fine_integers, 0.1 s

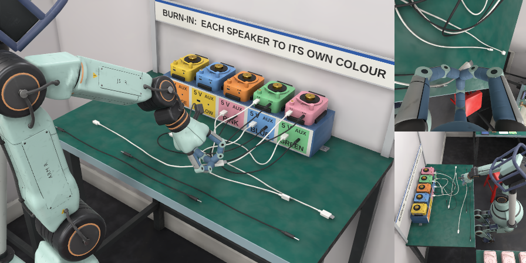R 342 -139 82, 37 -41 -83, -30 -90 31, 1, tips 0 -10 132, 6 3 130, -8 5 132. Base. Camera -481 -704 828, 67 50 -54, 60 -80 1
34216,-13868,8187,26733,-3244,6162,108,0,-962,13210,576,328,13021,-786,510,13203,0,0,0

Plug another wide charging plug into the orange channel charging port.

33348,-13254,9274,27082,-1139,6621,0,0,-512,12910,330,181,12865,-236,110,12803,20,0,2
